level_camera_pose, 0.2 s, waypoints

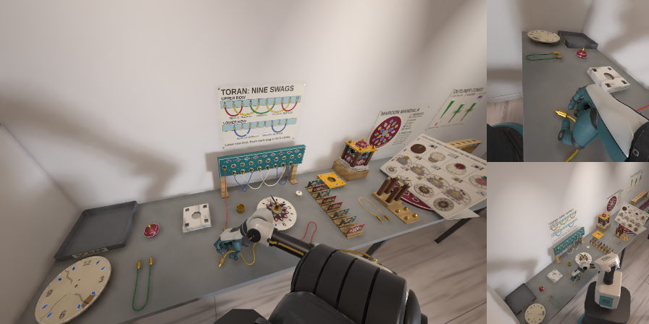R -66 676 308, -17 91 -37, -92 0 40, 12, tips 17 28 107, 18 66 108, 6 43 74, -10 40 66, -21 39 60. Base. Head -45 35. Camera 717, 0 58 82, 100 0 0
R483669327483591463408500540012t500500500i500500500m500500500r500500500l500500500 B500500500 E500500

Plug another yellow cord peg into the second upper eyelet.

Rr500500499
